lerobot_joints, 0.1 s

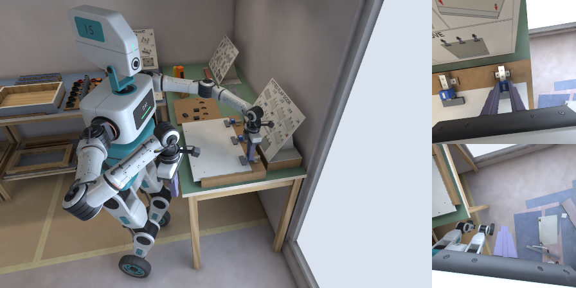R joints 96 68 -67 112 103 -116 47, 378 -340 279, 0 0 -100, 0 -100 0, 0. L joints 85 12 -89 45 -93 86 57, 615 137 74, 0 0 -100, 40 -92 0, 24. Torso joints 376. Base. Camera 636 -933 1028, -14 76 -64, 98 19 1
{"right_j1.pos": 96.1, "right_j2.pos": 68.4, "right_j3.pos": -67.1, "right_j4.pos": 111.7, "right_j5.pos": 103.5, "right_j6.pos": -115.5, "right_j7.pos": 46.8, "right_grip.pos": 0, "left_j1.pos": 84.7, "left_j2.pos": 12.0, "left_j3.pos": -89.5, "left_j4.pos": 45.4, "left_j5.pos": -93.1, "left_j6.pos": 86.3, "left_j7.pos": 56.9, "left_grip.pos": 19, "t1.pos": 375.6, "forward.pos": 0.0, "left.pos": 0.0, "turn_left.pos": 0.0}

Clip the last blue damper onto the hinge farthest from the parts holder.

{"right_j1.pos": 96.1, "right_j2.pos": 68.3, "right_j3.pos": -67.1, "right_j4.pos": 111.5, "right_j5.pos": 103.4, "right_j6.pos": -115.6, "right_j7.pos": 46.7, "right_grip.pos": 0, "left_j1.pos": 84.8, "left_j2.pos": 11.8, "left_j3.pos": -89.5, "left_j4.pos": 45.0, "left_j5.pos": -93.1, "left_j6.pos": 86.2, "left_j7.pos": 56.7, "left_grip.pos": 28, "t1.pos": 375.6, "forward.pos": -0.1, "left.pos": 0.0, "turn_left.pos": 0.0}
